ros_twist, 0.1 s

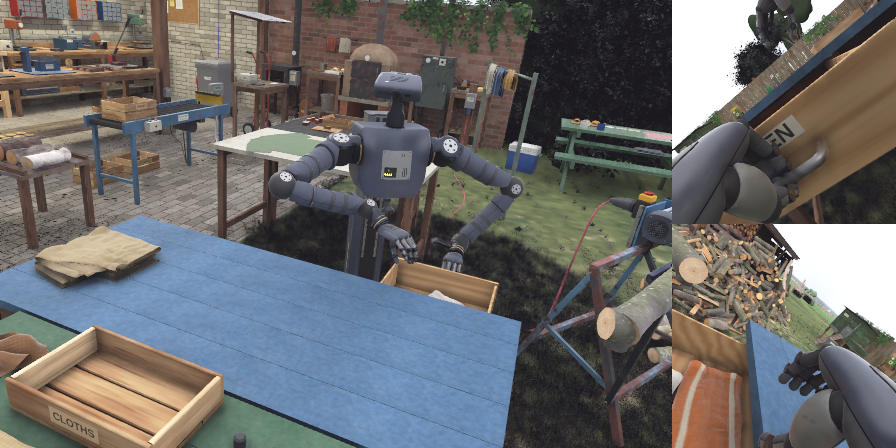R 461 -71 888, 37 22 -90, 77 48 43, 56, tips 15 11 125, 21 82 126, 4 83 125, -12 83 122, -27 85 109. L 306 187 703, 46 -36 -81, -63 51 -58, 0, tips 16 -38 123, 21 -48 123, 5 -46 123, -12 -50 120, -28 -53 110. Base. Camera 1847 -766 1621, -88 28 -38, 26 96 9

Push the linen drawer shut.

right_twist: {linear: {x: 0.000, y: 0.000, z: 0.000}, angular: {x: 0.00, y: 0.00, z: 0.00}}
right_gripper: {position: 0.056}
right_thumb: {thumb_x: 0.000, thumb_y: 0.000, thumb_z: 0.000}
right_index: {index_x: 0.000, index_y: 0.000, index_z: 0.000}
right_middle: {middle_x: 0.000, middle_y: 0.000, middle_z: 0.000}
right_ring: {ring_x: 0.000, ring_y: 0.000, ring_z: 0.000}
right_little: {little_x: 0.000, little_y: 0.000, little_z: 0.000}
left_twist: {linear: {x: 0.072, y: -0.056, z: -0.001}, angular: {x: 0.00, y: 0.00, z: 0.00}}
left_gripper: {position: 0.000}
left_thumb: {thumb_x: 0.000, thumb_y: 0.000, thumb_z: 0.000}
left_index: {index_x: 0.000, index_y: 0.000, index_z: 0.000}
left_middle: {middle_x: 0.000, middle_y: 0.000, middle_z: 0.000}
left_ring: {ring_x: 0.000, ring_y: 0.000, ring_z: 0.000}
left_little: {little_x: 0.000, little_y: 0.000, little_z: 0.000}
cmd_vel: {linear: {x: 0.001, y: 0.000}, angular: {z: -0.01}}
